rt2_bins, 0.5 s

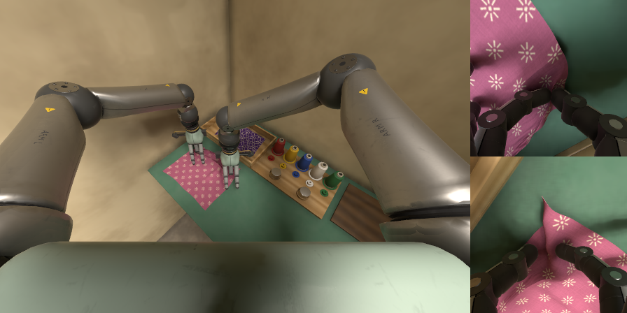R 486 23 825, 1 1 -100, -100 -9 -1, 16, tips 0 -20 145, 23 97 134, 0 14 146, -23 97 134. L 600 183 819, 0 0 -100, 100 6 0, 0, tips 0 11 143, 23 -78 145, 0 -4 145, -23 -78 145. Base. Head 0 56. Camera 125 1 1459, 56 0 -83, 0 -100 0

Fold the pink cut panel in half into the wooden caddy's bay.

0 128 130 134 128 128 128 200 128 123 129 128 129 126 128 133 129 128 126 129 128 128 128 128 128 128 255 128 128 128 128 128 128 128 128 128 128 128 128 128 128 128 128 128
